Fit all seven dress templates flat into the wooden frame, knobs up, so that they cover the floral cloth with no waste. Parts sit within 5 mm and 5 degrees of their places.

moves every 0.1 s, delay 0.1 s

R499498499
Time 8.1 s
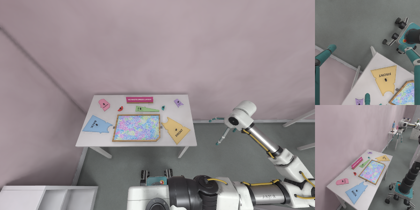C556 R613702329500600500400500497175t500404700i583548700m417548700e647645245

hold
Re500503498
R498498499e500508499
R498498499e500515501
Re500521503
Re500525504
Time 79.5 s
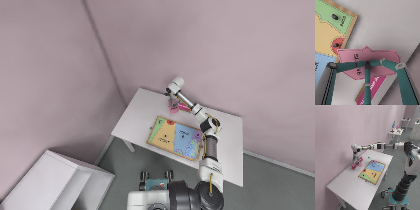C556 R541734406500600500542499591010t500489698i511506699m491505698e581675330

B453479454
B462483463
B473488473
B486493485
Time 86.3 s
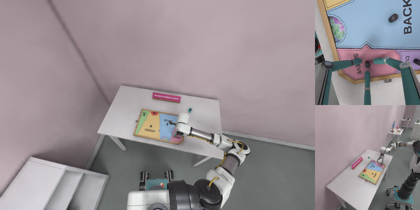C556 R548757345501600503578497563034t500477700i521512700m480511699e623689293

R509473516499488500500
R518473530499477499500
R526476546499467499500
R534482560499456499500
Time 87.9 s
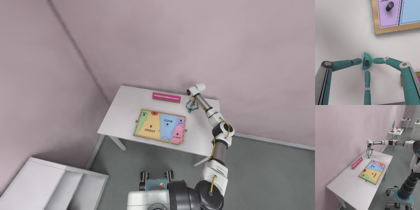C556 R586751408500600499434501575034t500477700i521512700m480511699e602676317

hold
hold
hold
R498504498501500500500t500503500i497498500m502499500
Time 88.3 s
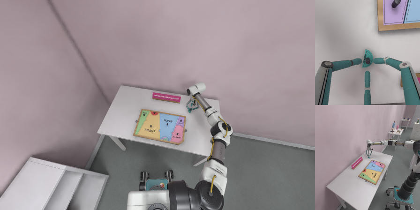C556 R587752410501600500431501572034t500477700i521512700m480511699e600676318

R498509497t500503499i496498498m503498499
R498515497t500507498i490494497m509495498
R498518498t500500501i499500500m499500500
R499516498t500504499i496497499m504498499
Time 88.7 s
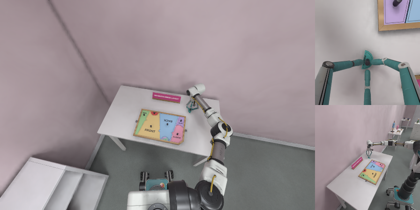C556 R586755410500600500431500572020t500482698i513508698m486508698e601677318

R498512499t500499501i503502502m498501502e496502500
Ri502501501m499501501e497500501
hold
hold
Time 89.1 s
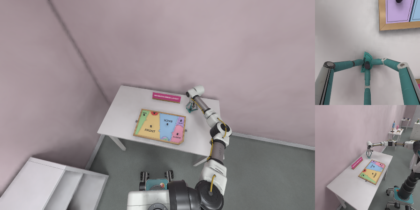C556 R586759410500600500431500572024t500481700i516509699m484509699e600679318

hold
Rt500503500i498499500m502499500
Rt500505500i496498500m504498500
Rt500505500i496498500m504498500
Rt500504500i496498500m504497500
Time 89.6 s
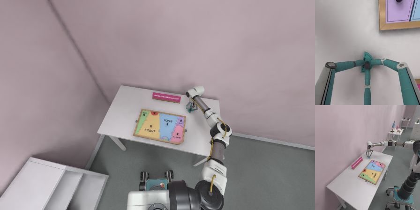C556 R586759410500600500431500572018t500485700i513508699m486508699e600678318

Rt500503499i497498499m503498499
Rt500508498i491494497m509495497
Rt500513496i485491494m515491494
Rt500513495i483490493m516491493
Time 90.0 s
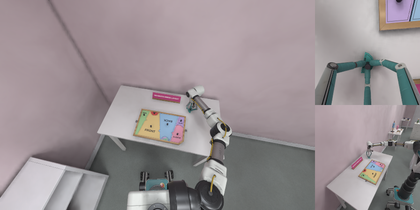C556 R586759410500600500431500572011t500489699i510506699m490506699e600678318

Rt500511496i485491494m515491494
R499496498t500509497i487492495m512493495
R499493498i488493495
R496486494500502500500t500508497
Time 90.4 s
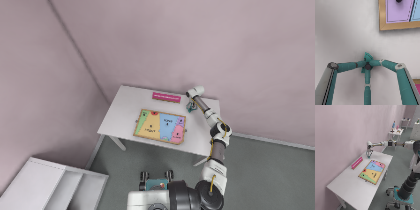C556 R586759409500600500431500572010t500490699i510506699m490506699e600678318

R491480490501505500500m511493496
R483474480501509500500
R474472469500514500500t500509497m512493495
R462474457500520500500i487492495m513493495
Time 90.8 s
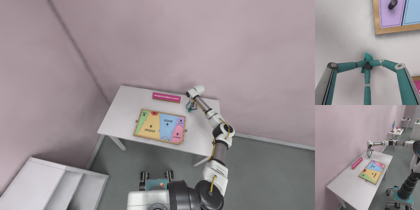C556 R583754406500600501435499576010t500489699i510506699m490506699e603677316

R453478447499526501500
R447485440499529501500
R444491435498531501500e519507482
R443495434498532500500
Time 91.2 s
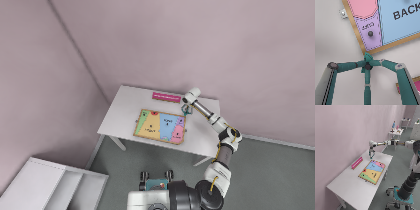C556 R570748392500600501457499590010t500489699i510506699m490506699e611678310

R441498433497533501500
R442499433497533501500
R441500434496533501500
R442499434495533500500
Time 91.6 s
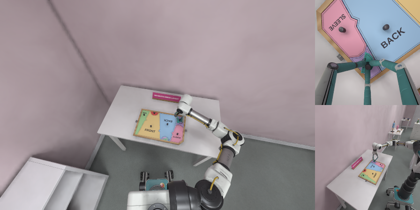C556 R552747372500600499489501599010t500489699i510506699m490506699e615681306

R442501435493533500500
R442504436492533500500e485515506
R445508439491532499500
R450513445491528499500
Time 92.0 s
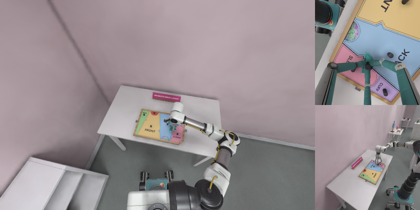C556 R535748352499600493523507597010t500489699i510506699m490506699e612686307

R458517453492524499500
R468516465493518499500
R478512476495513500500
R487507486
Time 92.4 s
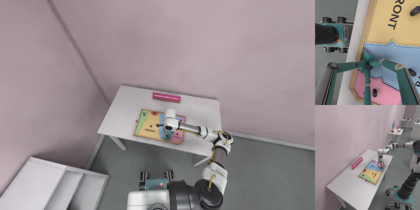C556 R522753338497599486547514587010t500489699i510506699m490506699e606692309

hold
hold
hold
hold
hold
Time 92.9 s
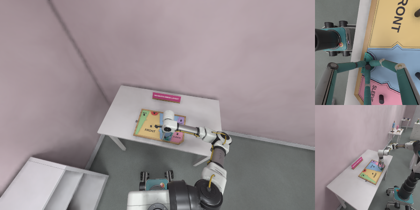C556 R520754336496599484550516585010t500489699i510506699m490506699e605694309

hold
R500499499
R500500499
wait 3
R499500499500500499500
R499501498
R499503498499499499500
R499503499
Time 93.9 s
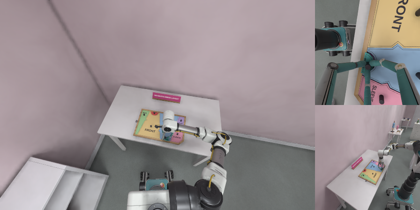C556 R520755335497599484550516585010t500489699i510506699m490506699e605694309

R500503501
R500501503500500500500t500508497i487493495
R501501505
R501500505501501500500
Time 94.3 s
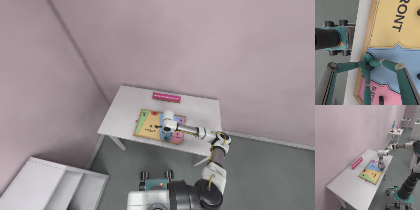C556 R520756336497598483550516585010t500489699i510506699m490506699e604694309

R500500502505503498500
R500501498509504497500t500510497i485492494m515492494
R498502496512499497500t500512496
R497502495512494498500i484493493m516493493
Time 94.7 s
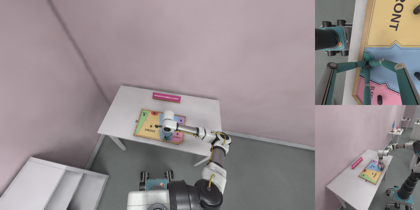C556 R521756337498599486552513585010t500489699i510505699m490505699e605695309

R497502496510494499500
R498501495508499499500i485493494m516493494
R499500496506502499500
hold
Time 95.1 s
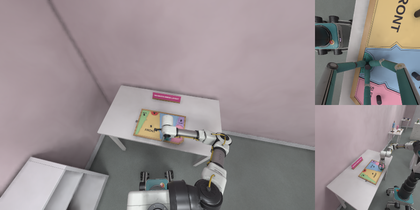C556 R520757337500600497548503587010t500489699i509506699m490505699e606696308

hold
hold
R499499498
hold
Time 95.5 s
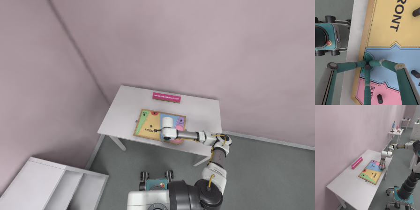C556 R520758336501600500550499586010t500489699i510506699m490506699e606696307

hold
Rt500510497m515492494
Rt500507498i489494496m511494496
Rt500503499i496498499m504498499
Rt500499500i501500500m500501500
Ri501501500m499501500
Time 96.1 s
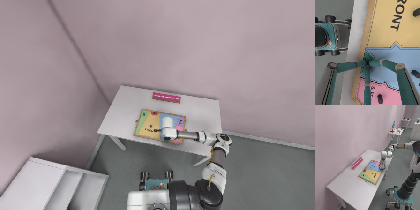C556 R520758336501600500550499586011t500489699i510506699m489506699e606696307

Rt500498500i501501500m499501500
Rt500498500i502501500m498501500
Rt500494500i505503500m495503500
Rt500489500i510505500m490505500
Rt500486500i512506500m489507500
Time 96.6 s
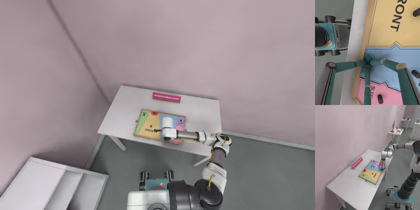C556 R520758336501600500550499586019t500485699i514509699m486508699e606696307

Rm492505500
hold
hold
R499498499m499500500
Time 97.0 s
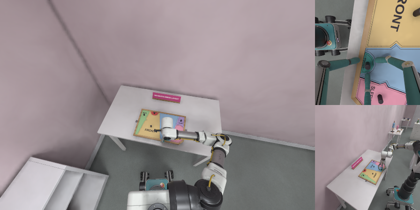C556 R520758336501600500550500586046t500471699i525515699m475515699e606696307

R499495499
R499489499
R500479499
R500468499e505476509
R501454499e507462513
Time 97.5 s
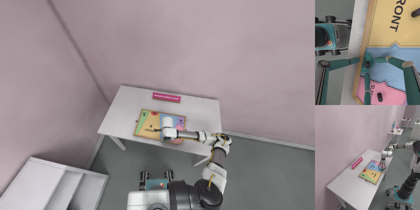C556 R520755336501600500550499586046t500471699i525515699m474515699e606695307

R502443499e510449516
R506437497e512443513
R510435496e515440508
R514440495e519442501
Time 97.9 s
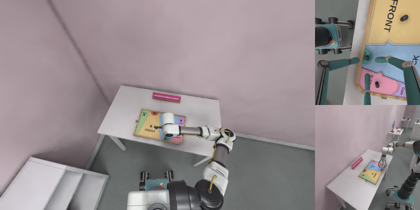C556 R521740336501600501550499586046t500471699i525515699m474515699e608682312

R515448495e519453496
R513461495
R510472496
R506483498
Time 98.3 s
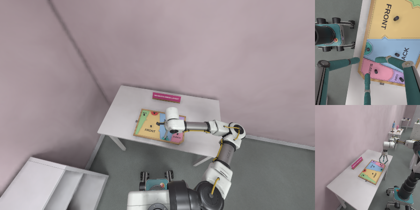C556 R526724335501600501550499586046t500471699i525515699m474515699e612667312

hold
hold
hold
R499499499
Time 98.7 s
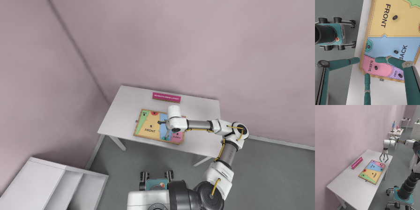C556 R527720334501600500550500586046t500471699i525515699m474515699e614664312

hold
hold
hold
hold
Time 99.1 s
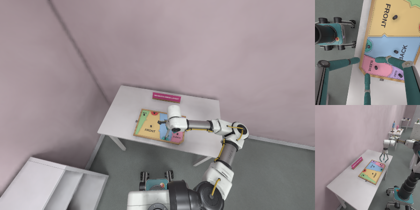C556 R527720334501600500550500586046t500471699i525515699m474515699e613664312

hold
hold
hold
hold
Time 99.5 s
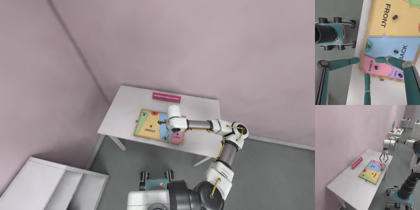C556 R527720334501600500550500586046t500471699i525515699m474515699e613664312

done
